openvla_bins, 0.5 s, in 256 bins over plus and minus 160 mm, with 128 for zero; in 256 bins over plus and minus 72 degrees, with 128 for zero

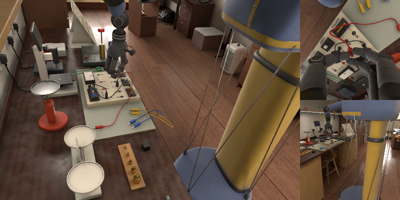R -163 -124 1037, -16 78 60, -49 47 -74, 0, tips 0 -12 161, 15 14 161, -15 0 158. Base. Camera 1431, 9 -80 -59

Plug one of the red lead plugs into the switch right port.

121 139 154 103 190 90 0 128 128 128 128 128 128 128 128 128 128 128 128
